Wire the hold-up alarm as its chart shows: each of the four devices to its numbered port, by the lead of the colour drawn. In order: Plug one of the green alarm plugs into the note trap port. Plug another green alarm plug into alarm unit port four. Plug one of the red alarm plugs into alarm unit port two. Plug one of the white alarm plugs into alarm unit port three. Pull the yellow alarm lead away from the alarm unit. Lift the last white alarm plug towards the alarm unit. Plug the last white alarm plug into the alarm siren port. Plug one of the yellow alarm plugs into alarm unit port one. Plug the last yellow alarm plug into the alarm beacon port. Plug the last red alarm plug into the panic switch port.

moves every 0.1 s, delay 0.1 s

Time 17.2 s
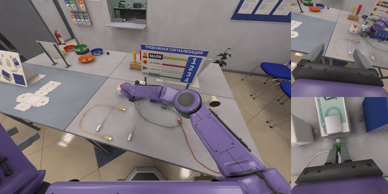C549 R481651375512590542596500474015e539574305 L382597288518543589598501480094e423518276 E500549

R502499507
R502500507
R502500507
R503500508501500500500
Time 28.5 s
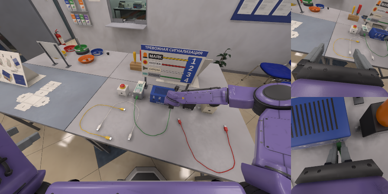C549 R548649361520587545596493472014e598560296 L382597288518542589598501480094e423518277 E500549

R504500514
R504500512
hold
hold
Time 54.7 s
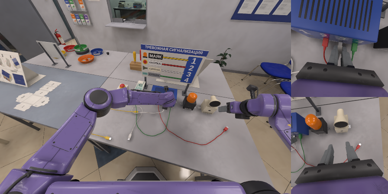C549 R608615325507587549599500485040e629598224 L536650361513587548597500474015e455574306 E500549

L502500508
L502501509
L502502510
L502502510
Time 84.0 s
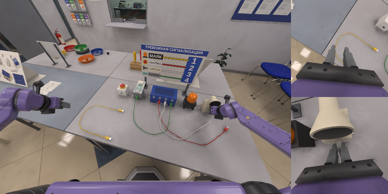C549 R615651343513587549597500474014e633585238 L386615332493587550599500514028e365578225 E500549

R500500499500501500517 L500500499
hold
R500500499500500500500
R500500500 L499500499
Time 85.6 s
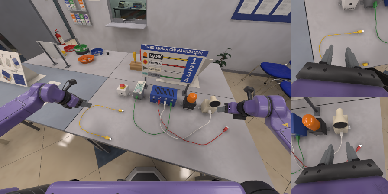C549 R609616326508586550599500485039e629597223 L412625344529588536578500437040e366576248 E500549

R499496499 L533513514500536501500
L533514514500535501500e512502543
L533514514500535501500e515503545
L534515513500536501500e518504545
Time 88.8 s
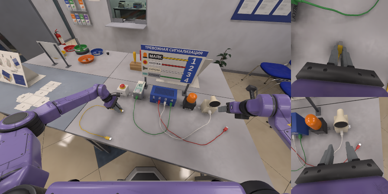C549 R608615325507587549599500485039e629597223 L451659353543590490478500403015e388586289 E500549

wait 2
L503493500
L507483500500498500500
L518467501500492500500
L528455501500483500500
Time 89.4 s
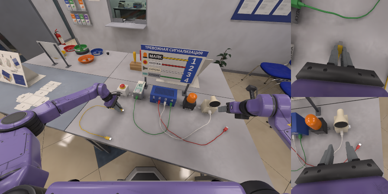C549 R608615325507587549599500485039e629597223 L453654353543590491481500402015e388584288 E500549

L539453500500475500500
L545461498500469500500
L548472497500466500500
L550481496500464499500
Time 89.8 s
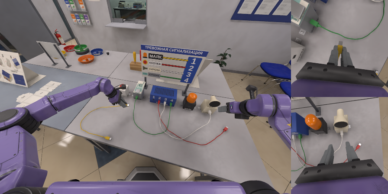C549 R608615325507587549599500485039e629597223 L465641353543590503508500400015e387580289 E500549

L550489496500464499500e515498513
L549495495500464499500e519500516
L549498494500464499500e526499520
Re500502501 L548500494500463500500e532498523
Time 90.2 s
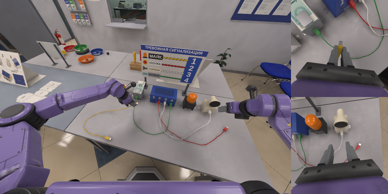C549 R608615325507587549599500485039e629597223 L482638352538590521549500413015e392578292 E500549

L549501495501463500500e542497526
Re499502501 L549504498501463500500e550499527
L549511505501464500500
L546519513500465500500
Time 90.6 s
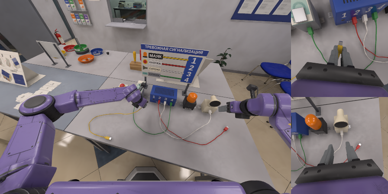C549 R608615325507587549599500485039e629597224 L499638351526590535581500441015e405577301 E500549

L536525520500470500500
L524527523500477499500
L512523520501486499500
L505516515
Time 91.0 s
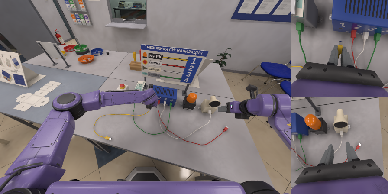C549 R608615325507587549599500485039e629598223 L511647358512590542596500472015e427582307 E500549

L501509509500498500500
hold
hold
hold
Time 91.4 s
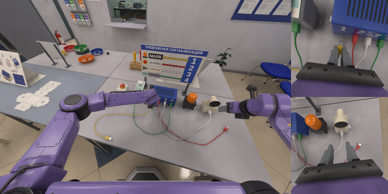C549 R608615325507587549599500485039e629598223 L512649360511590542597500474015e429583308 E500549

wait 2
L500500502
L500501504500499500500
L501501506
L501501507
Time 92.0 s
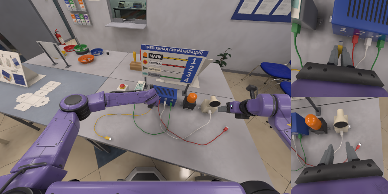C549 R608615325507587549599500485039e629598223 L512650361511590542597500474015e429583308 E500549

L501501507501500500500
L501501507
L502501507
L502501507
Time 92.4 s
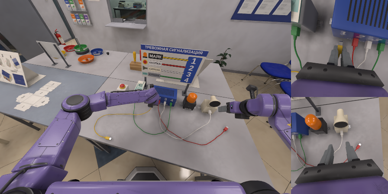C549 R608615325507587549599500485039e629598223 L513650363511590543597500475015e431584308 E500549

L502500507
L502500507
L501500507500499500500
L501500507
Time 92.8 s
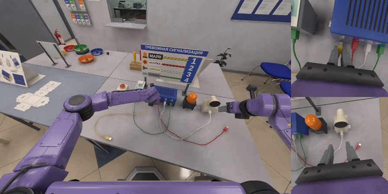C549 R608615325507587549599500485039e629598223 L513650366511590543597500475015e432584308 E500549

L501500507
L502499507
L502499507
L502500508
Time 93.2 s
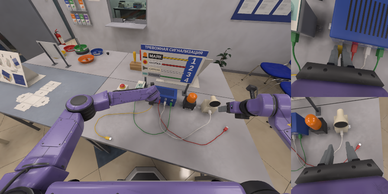C549 R608615325507587549599500485039e629598224 L514650368511590543597500475015e434585308 E500549

L502500509
L502500509
L502500510
L502500512
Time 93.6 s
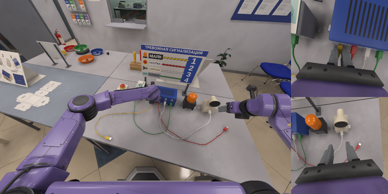C549 R608615325507587549599500485039e629598224 L515650370510590542597500476015e436585309 E500549

L502500513
L502500511502500499500
hold
hold
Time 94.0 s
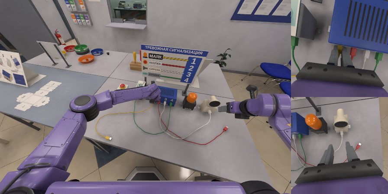C549 R608615325507587550599500485039e629598224 L515650371510591541597500476015e438585309 E500549

hold
L500500504
L499500499
L498500497
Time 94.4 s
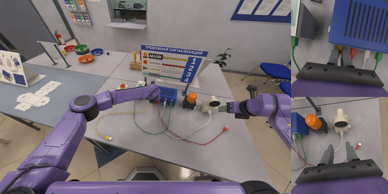C549 R608615325507587549599500485039e629598224 L515650371511590542597500475015e437585309 E500549

hold
hold
L499500498
hold
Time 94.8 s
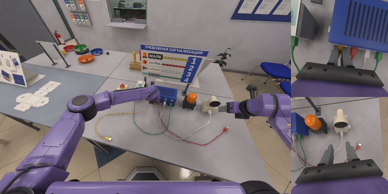C549 R608615325507587549599500485039e629598223 L514650370511589543597500475015e435585308 E500549

hold
L499499499500500500500
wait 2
L499499499
L499499499500500500517
hold
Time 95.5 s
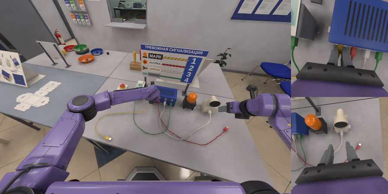C549 R608615325507587549599500485039e629598223 L514650370512589543597500475015e435585308 E500549

hold
hold
L499498499
L498492495499499501500
R500500499 L495482488499501501500
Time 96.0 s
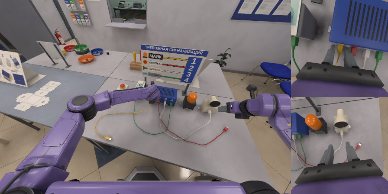C549 R608615325507587549599500485039e629598223 L514650370512589543597500475032e435585308 E500549

L488470478500506500500
L478464469500512500508
R499499500 L466467464500518500500
L457476461499523500500
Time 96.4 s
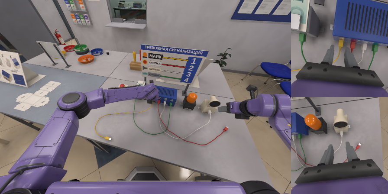C549 R608615325507587549599500485039e629598223 L511642364514589543595500470040e427580308 E500549

L451487461499526500500
L448495461499529500500
L447499461499530500500
L446501461499531501500
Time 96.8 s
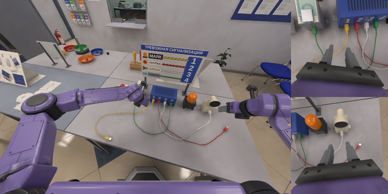C549 R608615325507587549599500485039e629598223 L495635351525589537583500444040e404576300 E500549

L446502461499532500500
L445502461499533500500
L445502461499533500500
L445502461500533500500
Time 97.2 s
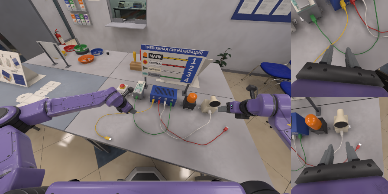C549 R608615325507587549599500485039e629598223 L477636338536590525557500418040e383576285 E500549

L445502461500533500500
L445502461499532500500
L444501461499531500500
L444502461499530500500
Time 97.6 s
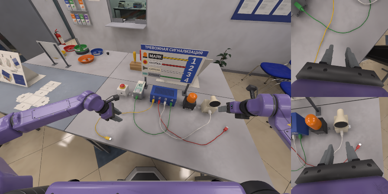C549 R608615325507587549599500485039e629598223 L458636325543590511522501402040e371576265 E500549

L444504460499528500500
L449509461499526501500
L458516465499522501500
L472522471499517501500
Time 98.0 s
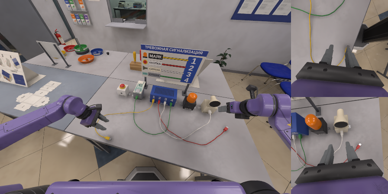C549 R608615325507587549599500485039e629598224 L439637312544590496489501401040e366577247 E500549

L486522482
L497518490
hold
hold
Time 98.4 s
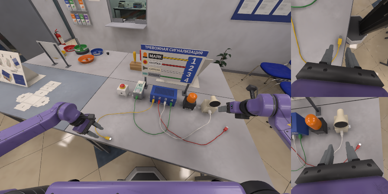C549 R608615325507587549599500485039e629598224 L432644304542590489475500403040e365578241 E500549

hold
hold
L505509499500501500500
L509518498
L512524497
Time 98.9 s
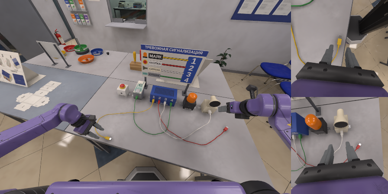C549 R608615325507587549599500485039e629598224 L433646304542590489474500403040e365578241 E500549

L512523497
L510520496
L508516497
L507515497
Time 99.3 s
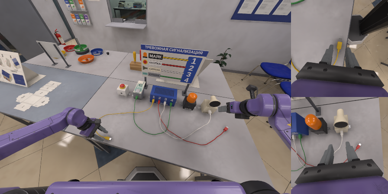C549 R608615325507587549599500485039e629598223 L437655302542590488473500404040e365579246 E500549

L507513498
L505510499
hold
hold
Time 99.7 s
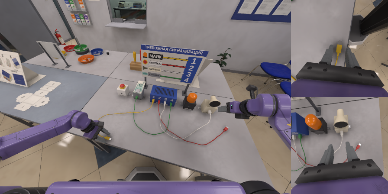C549 R608615325507587549599500485039e629598223 L439658302542590488473500404040e366579248 E500549

L500500500500500500460
hold
hold
hold
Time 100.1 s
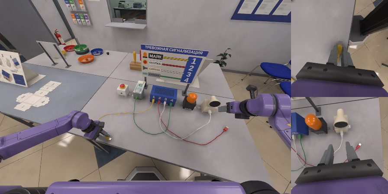C549 R608615325507587549599500485039e629598224 L439659302542590488473500404015e366580248 E500549

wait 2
L500492500
L501484501500499500500
L509470505500493500500
L518462510500486500500
